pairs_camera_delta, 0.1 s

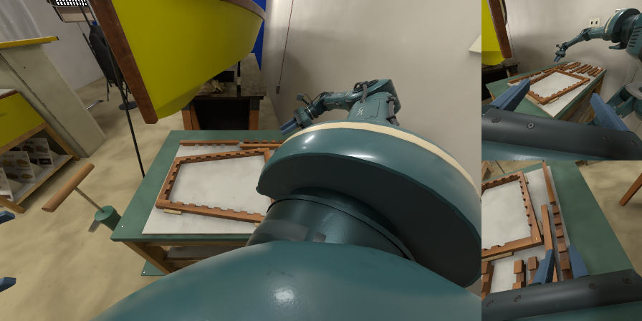R 201 -142 751, -74 47 48, 3 -69 72, 27. L -391 144 261, 78 -38 50, 60 68 -42, 110. Base. Head -53 43. Camera 508, 0 -73 -69

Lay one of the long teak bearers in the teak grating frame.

R: position x=+0 y=+6 z=+6 rotation rx=+0.0 ry=-0.1 rz=+0.0 | L: position x=+0 y=+6 z=+6
